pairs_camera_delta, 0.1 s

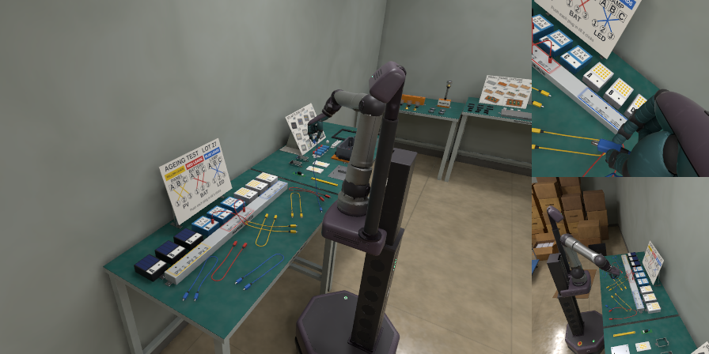R 251 -192 1760, 3 96 28, -93 -7 36, 0, tips 16 39 124, 16 59 125, 7 45 62, -10 43 56, -22 42 51. Base. Camera 1040, 0 -88 -47

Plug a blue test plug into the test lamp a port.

position x=+4 y=-79 z=-24 rotation rx=+2.3 ry=+1.8 rz=-0.4 thumb thumb_x=+4 thumb_y=+28 thumb_z=-14 index index_x=+6 index_y=-29 index_z=-14 middle middle_x=+0 middle_y=+0 middle_z=+0 ring ring_x=+0 ring_y=+0 ring_z=+0 little little_x=+1 little_y=+0 little_z=+0 | base forward=+0 left=+0 turn_left=+0.0
